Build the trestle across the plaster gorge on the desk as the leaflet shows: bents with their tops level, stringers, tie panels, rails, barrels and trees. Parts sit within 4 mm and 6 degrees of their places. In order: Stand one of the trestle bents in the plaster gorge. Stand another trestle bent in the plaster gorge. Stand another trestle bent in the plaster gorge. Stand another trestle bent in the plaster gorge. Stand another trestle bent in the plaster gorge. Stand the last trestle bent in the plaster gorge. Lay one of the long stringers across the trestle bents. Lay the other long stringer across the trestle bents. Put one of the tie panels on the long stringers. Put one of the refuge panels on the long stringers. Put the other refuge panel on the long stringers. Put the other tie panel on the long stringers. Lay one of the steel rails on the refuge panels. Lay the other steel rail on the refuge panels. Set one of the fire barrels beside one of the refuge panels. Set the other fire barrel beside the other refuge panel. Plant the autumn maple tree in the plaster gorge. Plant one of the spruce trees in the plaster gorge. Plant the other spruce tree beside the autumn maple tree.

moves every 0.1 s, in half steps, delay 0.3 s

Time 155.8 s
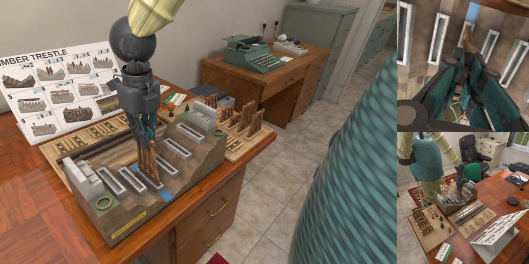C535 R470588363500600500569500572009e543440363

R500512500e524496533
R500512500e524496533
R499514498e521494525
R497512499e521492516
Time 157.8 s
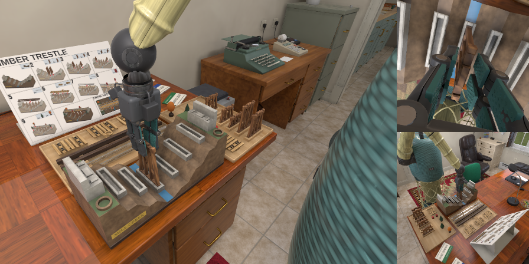C535 R470592363500600500569500572024e541442367

R500486500
R500470500e547474517
R504456502502498499500e559468521
R520450518502486499500e578464538
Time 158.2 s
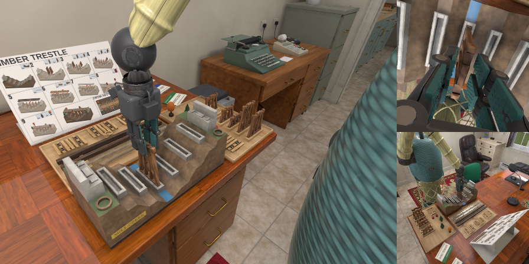C535 R470590363500600500569500572024e542441367

R540452537500474500500e596464558
R555462551500468500500e607472572
R562474559499464498500e610480577
R566484561499462498500e610488577
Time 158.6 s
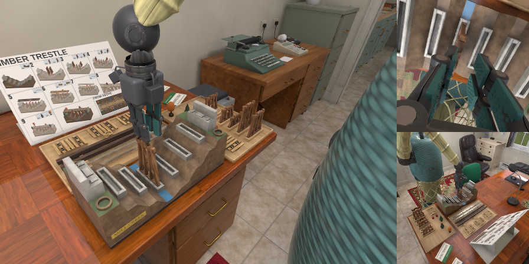C535 R475580367500600500561500579024e553436372

R568490562502464499500e612492578
R569494564502464499500e613500575
R569496564501462497500
R569498564501464497500
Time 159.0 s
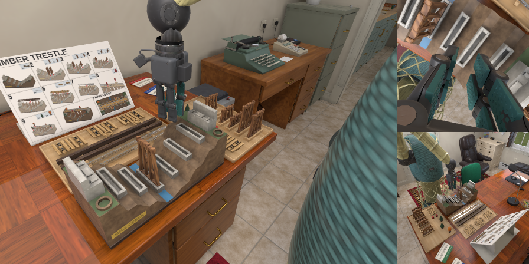C535 R488575379499600500540500592024e567434383

R568498565500464500500
R569500564500464500500e625520564
R569502564501464497500e623526560
R569504564501464497500e624530555
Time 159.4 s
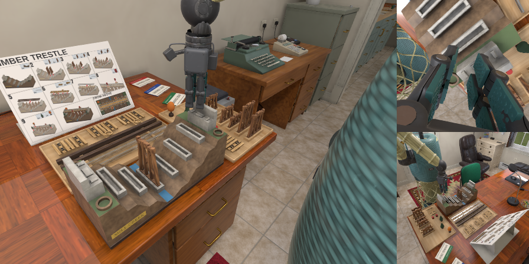C535 R505574395499600500509500600024e591437400

R569504564502464499500e628532549
R569506564502464499500e625536543
R568510562502462499500e622542538
R568514562502462499500e621546534
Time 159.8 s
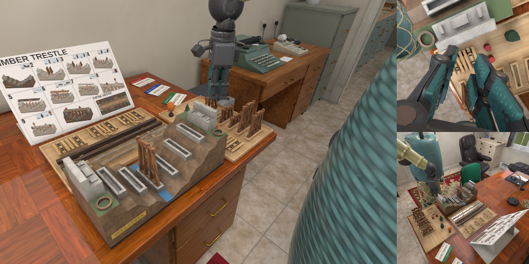C535 R521574409499600499481500598024e613443411

R567516563502464499500e619550530
R568522562501464497500e613554527
R565530560501464497500e606556524
R557542555502466499500e591556521
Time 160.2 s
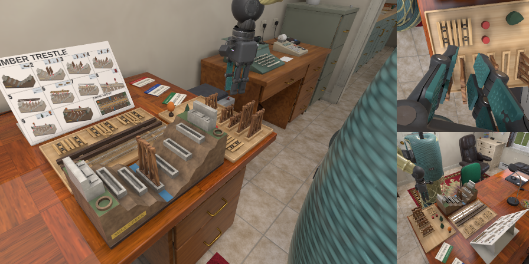C535 R537576423499600500454500589024e633452419

R547550545502468499500e575554521
R529552527502478499500e549544518
R512546514502488499500e529532513
R503530505e523522508
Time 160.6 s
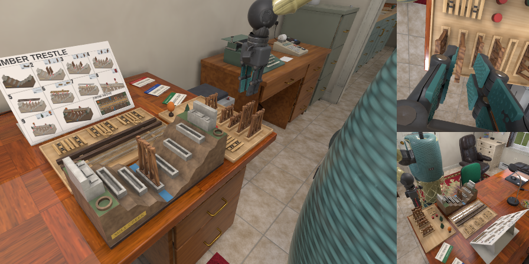C535 R550585435499600499432500573024e648463425

R498516501e524514502
R497508499502500499500
hold
hold
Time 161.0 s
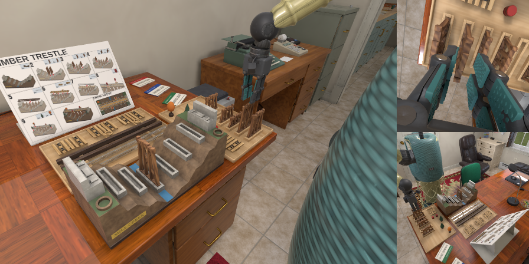C535 R552592437499600500428500569024e648466427

R499500498
hold
hold
hold
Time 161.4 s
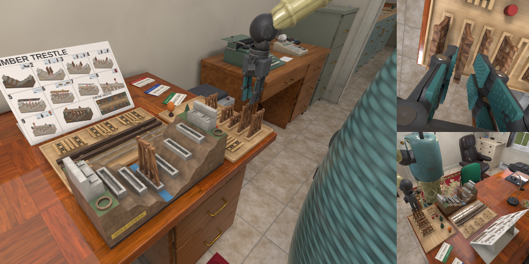C535 R552592437500600500428500569024e647466427

R498512497
R498524497
R497534499
R497534499
R499526498
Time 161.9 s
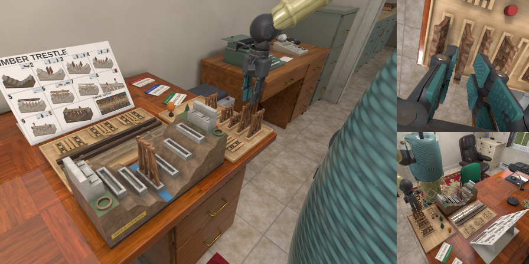C535 R552594437500600500428500569024e645467428

R499516498
R499508498e536518502
Re538516501
hold
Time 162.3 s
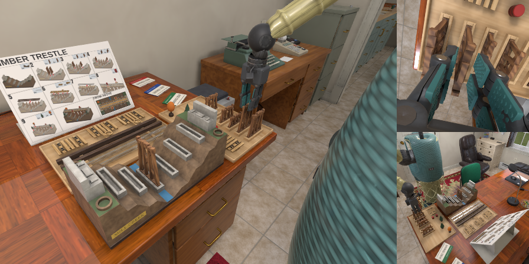C535 R552600437500600500428500569024e642468430

R497502499500500500482
R497502499
hold
hold
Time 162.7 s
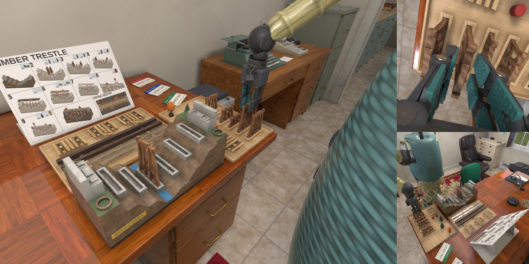C535 R552600437500600500428500569024e643469430

hold
hold
R499494498
R499484498
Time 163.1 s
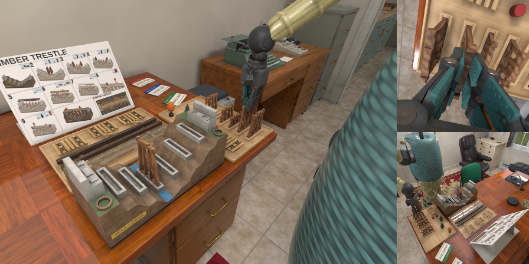C535 R552600437500600500428500569009e643469431

R499466498500500500496
R498446497500502500500
R494422494500510500500e558480469
R491406492500520500500e557474462
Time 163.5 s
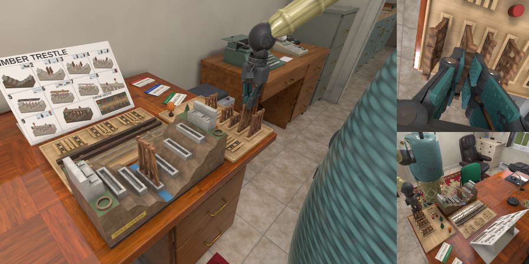C535 R552596437500600500428500569009e645468429

R483398487499528498500e545464458
R477398481499534498500e532460456
R466404473499536498500e519456457
R458410464500536500500e505454458
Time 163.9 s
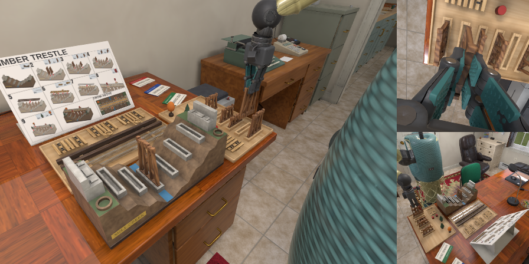C535 R551580436499600500436499577009e650462424

R448420454500536500500e491452457
R438432446500536500500e476454458
R430448439499534498500e464456461
R422464434498534501500e453458463
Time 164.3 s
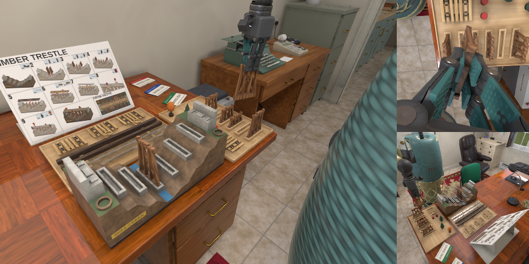C535 R543559429499600500459499591009e648450414

R418480430498536501500e447462464
R419492429500536500500e441466462
R419502429500536500500e437470463
R418510427499536503500e437472463
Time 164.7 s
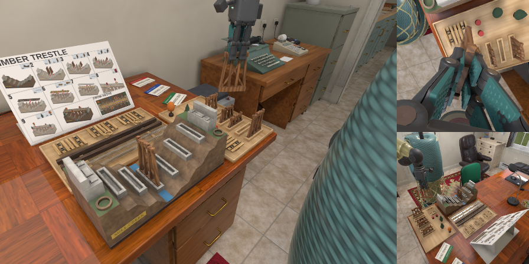C535 R526548414500600500488500599009e628435401

R417518428499534503500e434478462
R419524432498534501500e430482460
R421530432498536501500e430486460
R424538433501536502500e430492460
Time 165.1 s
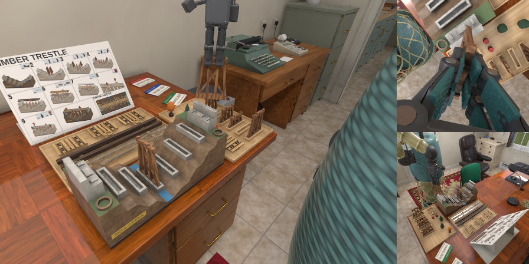C535 R508549398500600500516500599009e605428391

R426550436501536502500
R431562441499536503500
R439574447499534503500
R450584457500534500500
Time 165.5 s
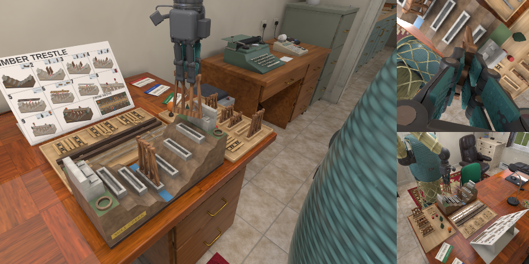C535 R492557383501600500542499591009e582426378

R465588472500532500500
R478586483501528502500
R490570490499516503500
R496552498e495512519
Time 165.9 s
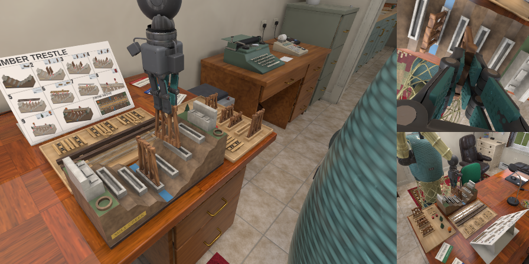C535 R481574374501600500564499577009e559431368

R498534501e509504523
R498520501e517498518
R499508498e524492514
Re526488513
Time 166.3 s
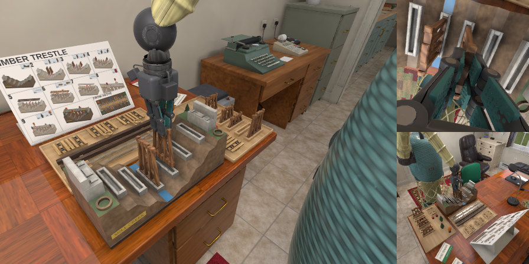C535 R480586373500600500569500572009e551436367

hold
hold
hold
hold
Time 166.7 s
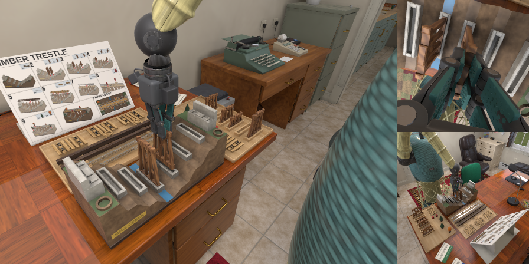C535 R480586373500600500569500572009e550436367

R497504499
R497508499502502499500
R497512499
R497512499
R498512501
R500512500
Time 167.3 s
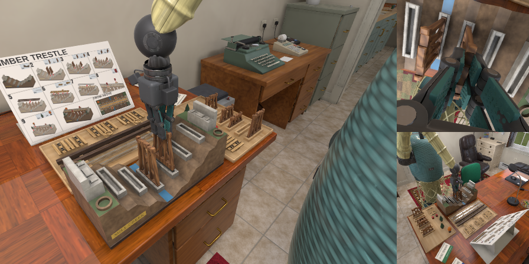C535 R479588373500600500570500572009e549437366

R499512498
R497514499
R497502499
hold
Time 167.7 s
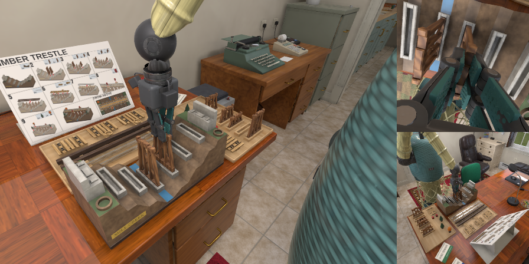C535 R480589373500600500570500572009e548437367

hold
R499502498
hold
hold
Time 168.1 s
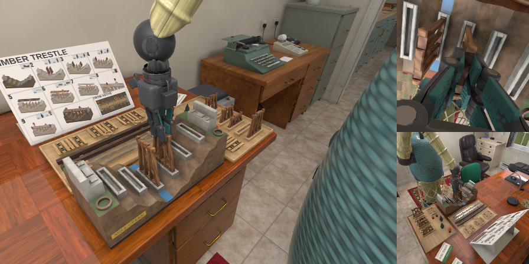C535 R480589373500600500570500572009e548437366

hold
R498504501
R497508499
R497510499
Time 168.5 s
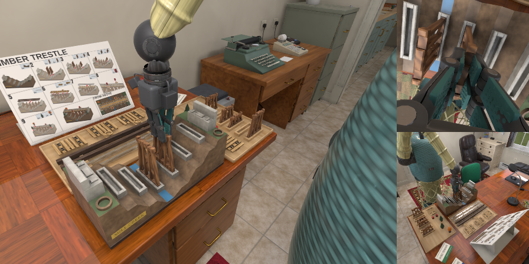C535 R479589373500600500570499572009e548437366

R497510499
R497510499
R497510499
hold
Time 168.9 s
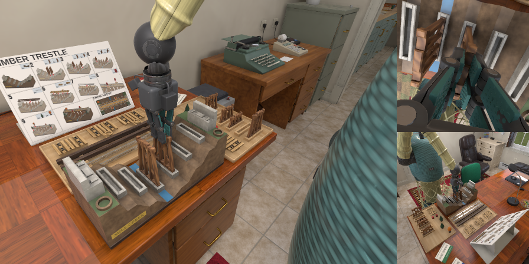C535 R479591373501600500570499572009e547438367

hold
R498502501501500502515
R498502501500500500500
hold
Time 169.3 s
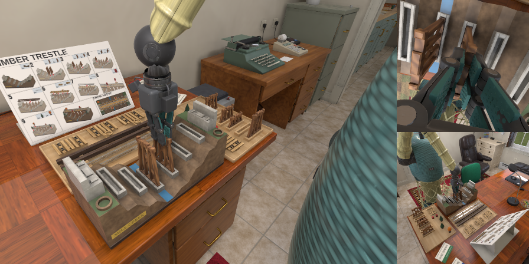C535 R479592373501600500570499572009e546439367

hold
R499502498
hold
hold
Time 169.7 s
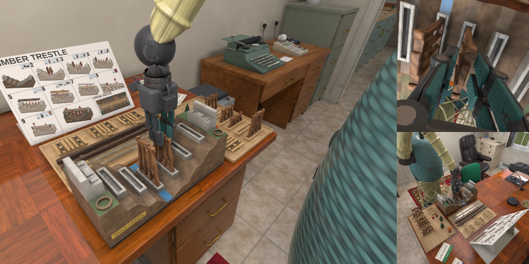C535 R479592373501600500570499572024e546439367

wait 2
R499496498
R497486499
R497470499
R503456501500498500500
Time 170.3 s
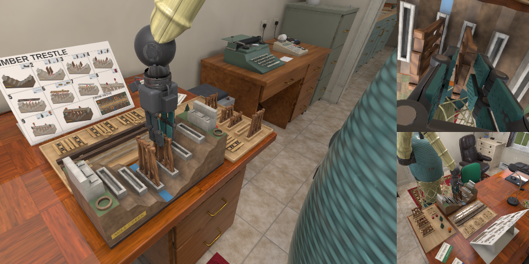C535 R479592373501600500570499572024e546438367

R515444510500486500500
R528438521500474500500
R547450533500468500500
R560468544499464498500e613478571
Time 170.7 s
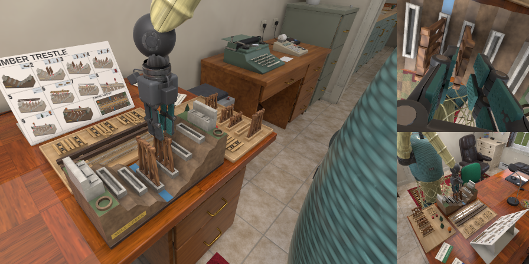C535 R480584373500600500568500573024e554434367

R567484547499464498500e611488576
R568492549499464498500e608494571
R569500548502462499500e606498568
R569504548502464499500e607504565
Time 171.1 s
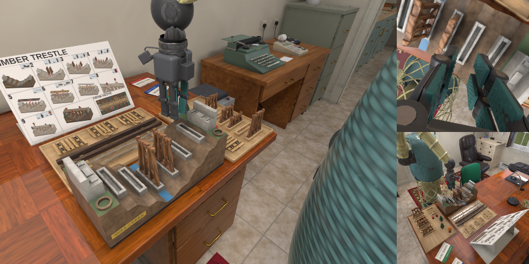C535 R491573381500600500548500588024e572430379

R569508550501464497500
R569512550501464497500
R568514549500464500500
R569514548500464500500
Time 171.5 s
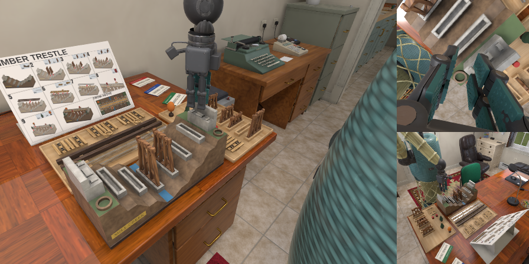C535 R507573392500600500521500598024e589431391

R570516549501464497500e615526556
R568516549502464499500
R568518549502462499500
R568518546502462499500
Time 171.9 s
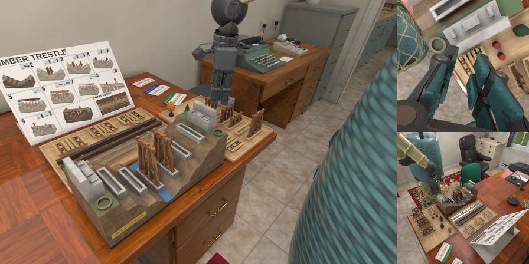C535 R523576403499600499493500600024e607435402

R567522547501464497500e616542541
R567526547501464497500e617548538
R567530547502464499500
R566532545502464499500
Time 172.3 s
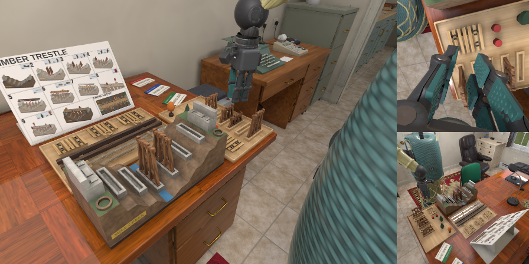C535 R536579412499600500468500595024e621440409

R559536542502466499500
R550544538501468497500e587554526
R534548527501476497500e562548524
R518544515502486499500
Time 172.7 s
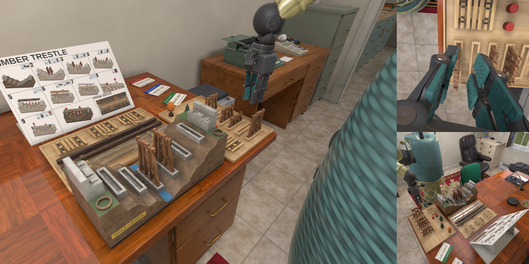C535 R553586424499600499440500580024e643452417

R505528504502492499500
R500514500
hold
hold
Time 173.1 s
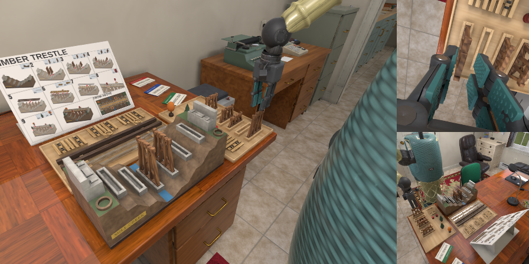C535 R560595429500600499428500569024e646459422

R497502499
hold
hold
hold
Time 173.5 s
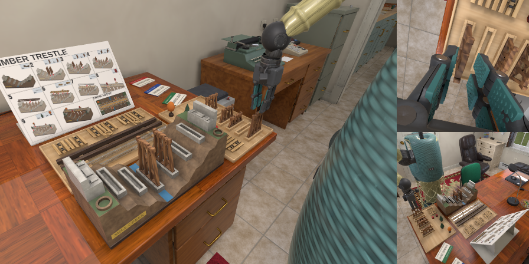C535 R560596429500600500427500569024e646459422

R499514498
R499526498500502500500
R499532498
R499532498
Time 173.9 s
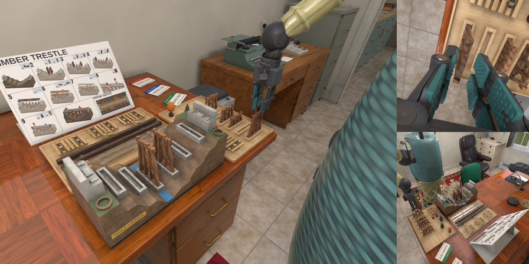C535 R560597429500600500427500569024e645459422

R499526498
R498518501
hold
hold
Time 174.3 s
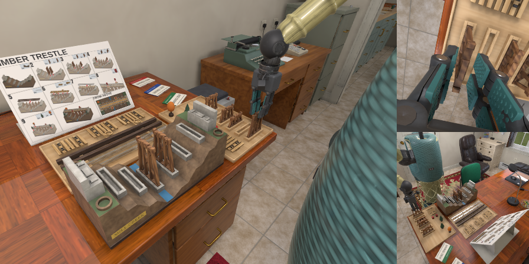C535 R560603429500600499428501569024e641461425

R498500497500500500482
hold
hold
hold
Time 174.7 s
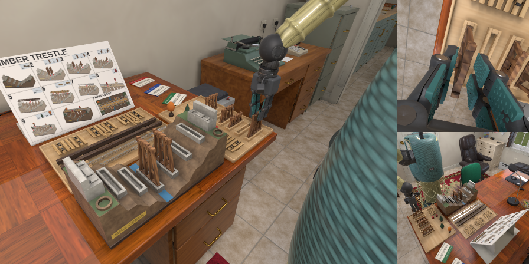C535 R560605429500600499428500569024e640461425

hold
hold
R500494500
R499484498e554508494
R496464498e564500486
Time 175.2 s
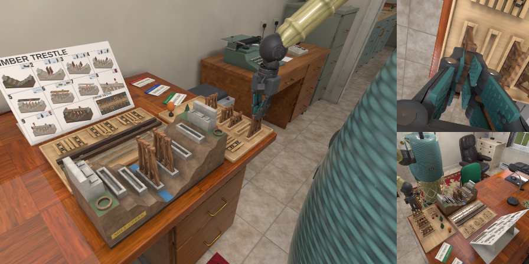C535 R560604429500600499428500569009e640461425

R496442498500502500500
R488420491500512500500
R479404484500522500500
R467400475499526498500e539462452
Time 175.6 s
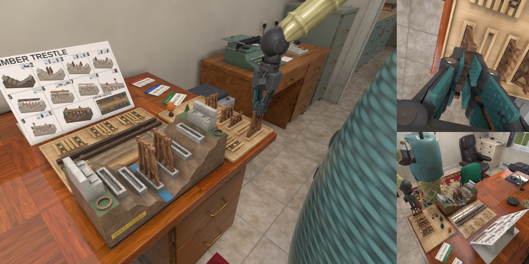C535 R560596429499600499429500570009e646459422

R458406467499530498500e525462455
R446416459500530500500e504458456
R436422454500530500500e489456458
R429430446499530498500e479458459
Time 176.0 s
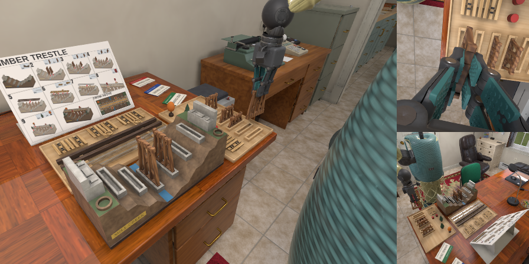C535 R554575424500600500443500582009e647448412

R426440444499530498500e471460459
R420448442498530501500e465462460
R418454439498530501500e461464460
R416460435500530500500e455468459
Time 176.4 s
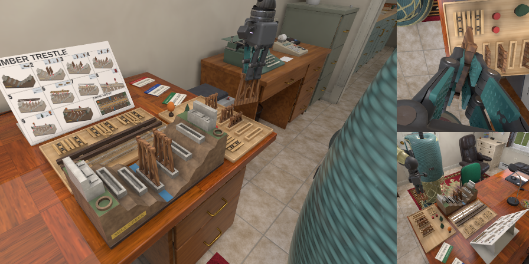C535 R539559413500600500463500593009e635436401

R414466435500532500500e454470457
R412470436499532503500
R411474434499530503500
R412478433498530501500
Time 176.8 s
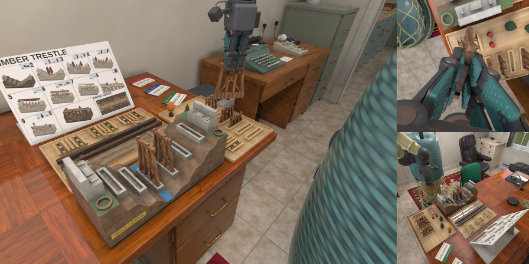C535 R522550399501600500486500599009e617427390

R410484432500530500500
R410488432500530500500e447488457
R410494432498530501500
R411504434499530503500
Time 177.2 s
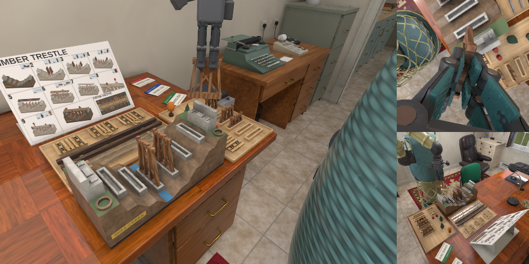C535 R505544387500600500507500600009e603422380

R411516434501530502500
R411530434500530500500
R415544436498530501500
R427562445499530503500
